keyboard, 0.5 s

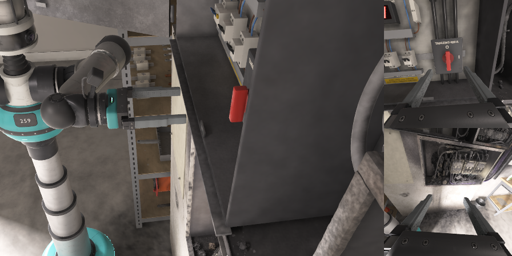R -608 717 546, 89 43 -12, -9 -7 -99, 80. L -8 478 595, 99 1 15, 15 -2 -99, 80. Camera 2139, 3 67 74, 100 -5 0

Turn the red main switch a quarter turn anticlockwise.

esc
